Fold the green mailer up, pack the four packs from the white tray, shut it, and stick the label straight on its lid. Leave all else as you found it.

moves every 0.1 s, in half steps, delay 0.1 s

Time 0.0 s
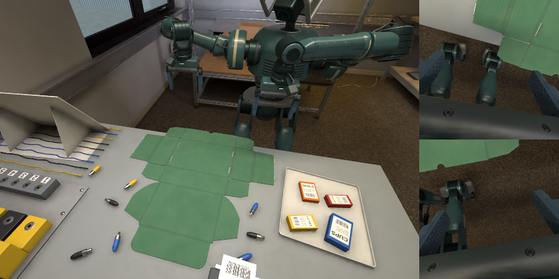C543 R476600433500600500401500517110e454559504 L554602388500600501402499518110e629545397

hold
R500496500 L500496500
R500484500e500484500 L500484500e500484500
R500466500e500466500 L500466500e500466500
R500452500e500454500 L500452500e500454500
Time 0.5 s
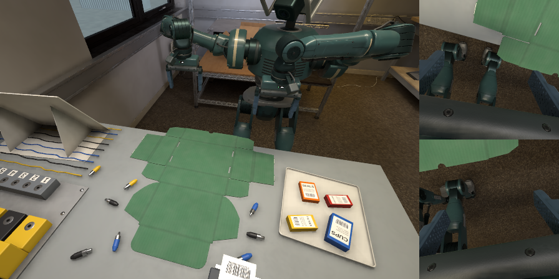C543 R476597433500600500401500517110e454556504 L554599388500600501402499518110e629541397

R500448500e500454497 L500448500e499452501
R500450500e501454499 L500448500e499454501
R500456500e500458500 L500456500e500458500
R500458500e500458500 L500460500e500458500
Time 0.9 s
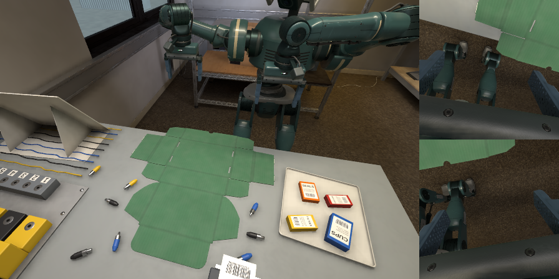C543 R476586433500600500401500517110e454546503 L554588388500600501402499518110e629531397

R500458500e500458500 L500458500e500458500
R500458500e500458500 L500456500e500458500
R500462500e500460500 L500462500e500460500
R500474500e499464501 L500476500e500466497
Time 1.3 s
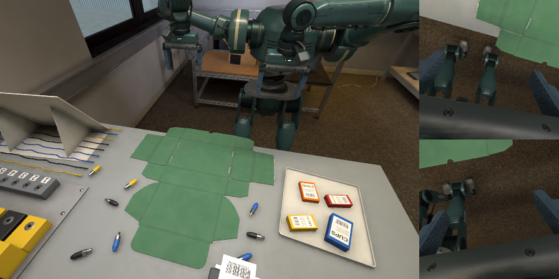C543 R476578433500600500401500517110e454537503 L554580388500600501402499518110e629523397

hold
hold
hold
hold
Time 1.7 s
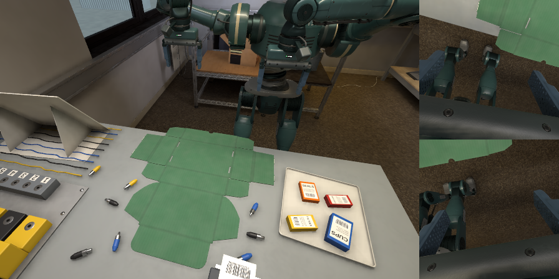C543 R476577433500600500401500517110e454535504 L554579388500600501402499518110e629521397

hold
hold
B500497500
B499493499
B498488498
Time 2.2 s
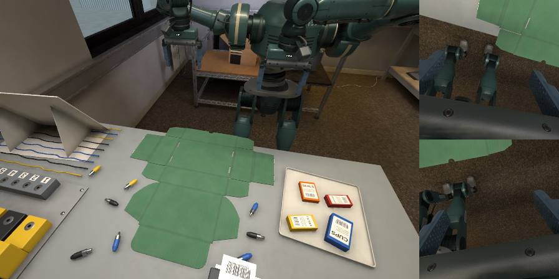C543 R475576433500600500401500517110e453535504 L554578388499600501402499518110e628521397

B498483498
B498479498
B497475497
B496472497
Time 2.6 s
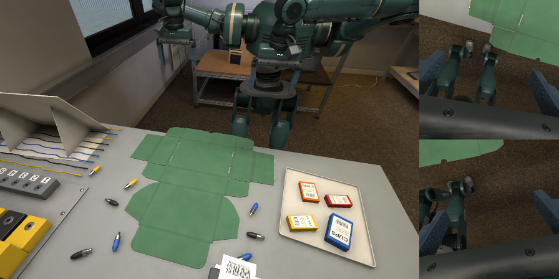C543 R468576436500600500402500518110e445535507 L546578391499600501402499518110e619521399

B496469496
B496466496
B495464496
B495462496
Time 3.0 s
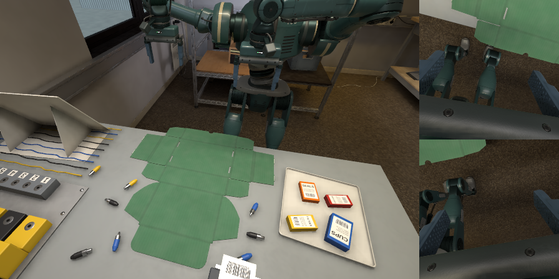C543 R454576441500600500402500519110e432535513 L532578395500600501402499519110e605521403

B495461495
B495460495
B495461496
B495462496
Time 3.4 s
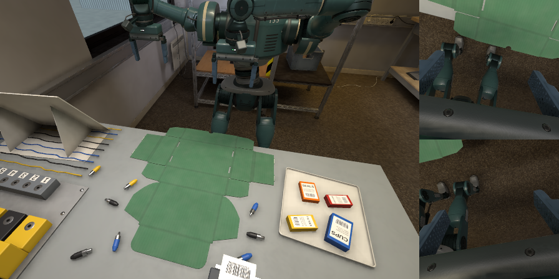C543 R438576448500600500402500520110e417535520 L515578401500600501402499521110e588521408

B495463496
B495464495
B496467496
B496470496
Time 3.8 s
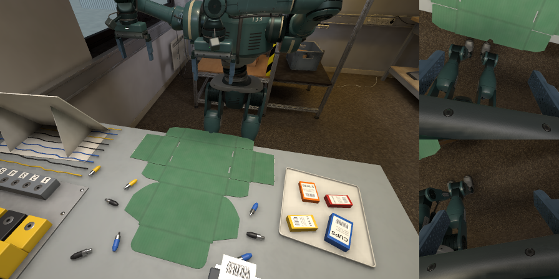C543 R423576455500600500402500521110e403535527 L499578407500600501402500522110e573521412

B497473497
B497477497
B498481498
B498485499
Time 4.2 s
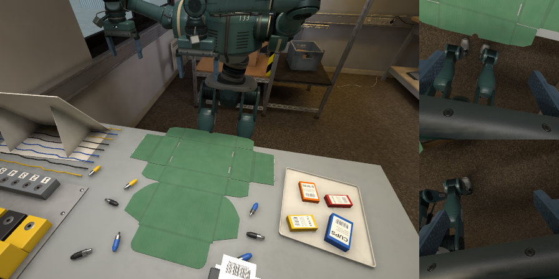C543 R412576460500600500402500522110e393535532 L488578411500600501403500523110e562521416

B499490499
B499495499
hold
hold
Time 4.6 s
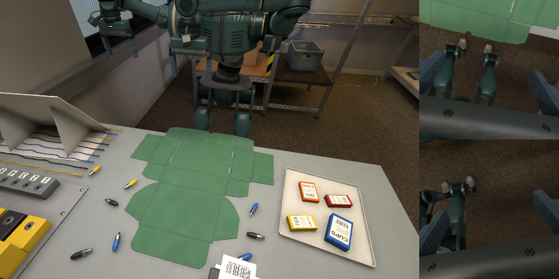C543 R408576461500600500403500522110e391535533 L484578412500600501403500523110e559521416

hold
hold
hold
E508501
E532503
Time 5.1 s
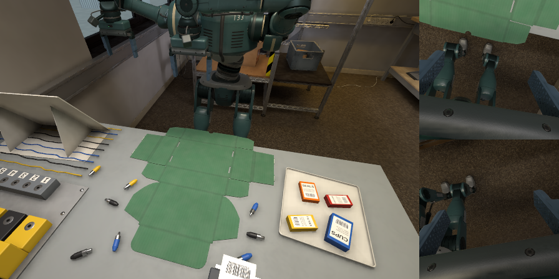C543 R408576461500600500403500522110e391535533 L484578412500600501403499523110e560521416

E566507
E599510
E619513
E622513
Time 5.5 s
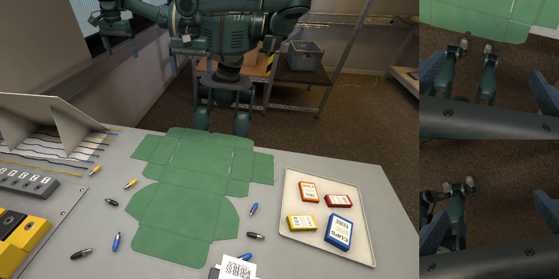C543 R408576461500600500403500522110e391535533 L484578412500600501403499523110e560521416

E606511
E572507
hold
hold
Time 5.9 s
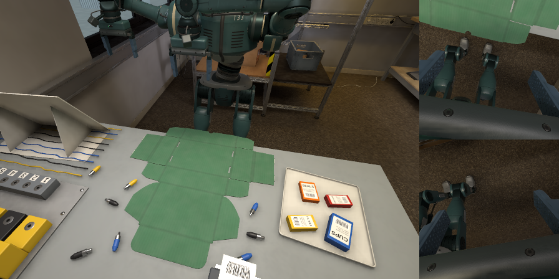C543 R408576461500600500403500522110e391535533 L484578412500600501403499523110e560521416

hold
hold
hold
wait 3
L494500505504494504500
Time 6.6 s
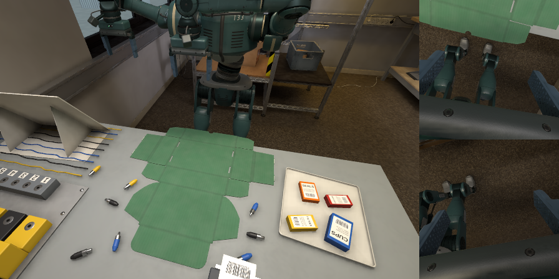C543 R408576461500600500403500522110e391535533 L484578412500600501403499523110e560521416

L487500510511486509500e506502497
L479500514518478514500e506502497
L472498517524470519500e512502497
L464492522531460525500e516502496
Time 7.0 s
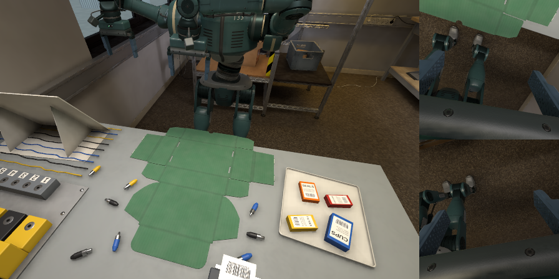C543 R408576461500600500403500522110e391535533 L480578415489599512401488508110e561521416

L454484521539450528500e518502496
L445472516548442529500e519506494
L440460507556434530500e521508494
L435446493564424531500e527510493
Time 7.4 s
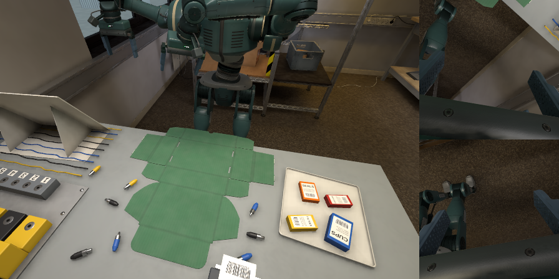C543 R408576461500600500403500522110e391535533 L469573418461586532412474461110e565522415

L433432473572416532500e529510493
L436420449580410533500e531510492
L447414420586406532500e533512492
L461412388594404532500e534510494
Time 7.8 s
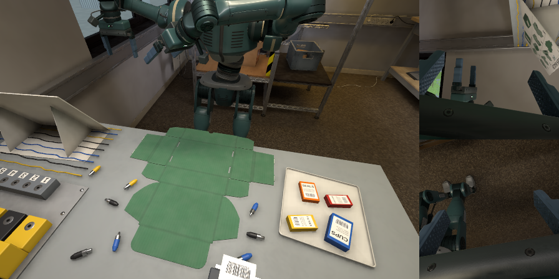C543 R408576461500600500403500522110e391535533 L456557408422553533460498408110e571524414

L480416361600404533500e534512494
L504426337605404534500e534514494
L530444321605406536500e534514494
L557464312605408538500
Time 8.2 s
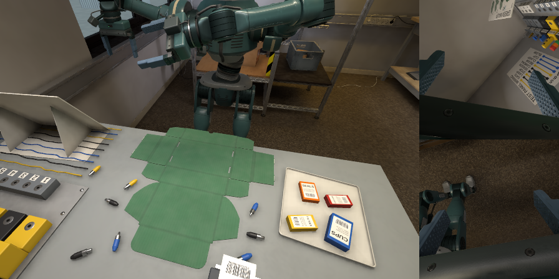C543 R408576461500600500403500522110e391535533 L458541370402516489519570432110e577526413

L581488312605410540500
L603512323601414541500
L615530342595418540500
L623548363589422540500
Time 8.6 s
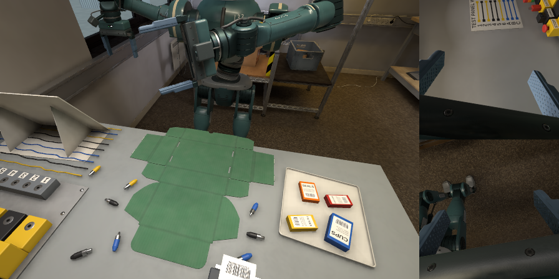C543 R408576461500600500403500522110e391535533 L477544339417513446516599499110e584528412

L624558389581426539500e526514499
L619566414570434534500e524514499
L609566435562442531500e520508502
L594560455551448526500e514506500
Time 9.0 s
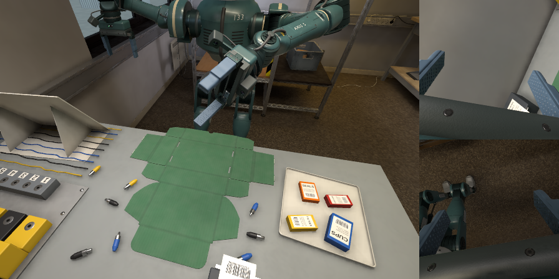C543 R409576461500600500403500522110e391535533 L502557320444530423479585548110e588530412

L581554471543456521500e514506500
L560542483532468516500e510504501
L543530489523476511500e506502501
L524516495513486507500e502500500
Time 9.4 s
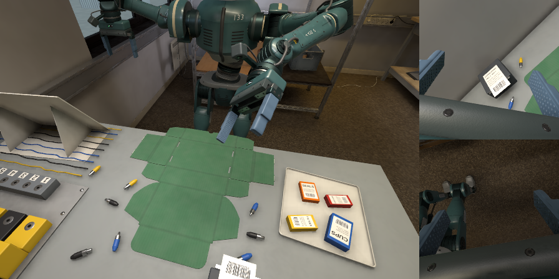C543 R409576461500600500403500522110e391535533 L515566316460544419454567559110e591531413

hold
L502502500
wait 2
R502500500
R507502495497504494500
